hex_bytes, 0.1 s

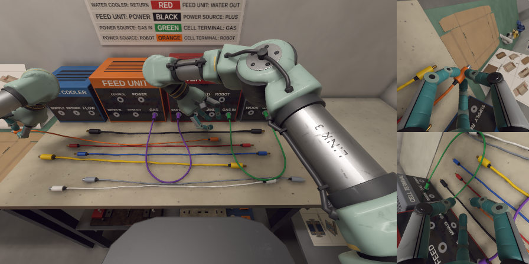R 48 385 446, 64 76 5, -76 64 -6, 33, tips 0 -25 147, 21 12 147, -21 13 146. L -610 398 409, -72 69 -5, -69 -72 -5, 12, tips 0 12 145, 14 -7 146, -14 -7 146. Base. Head 0 45. Camera 528, 0 71 71, 100 0 0

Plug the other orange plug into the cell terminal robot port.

7FC878893800800800C4C800800800800800800800800800800800800800800800FF9800800800800800800800800800800800800800800
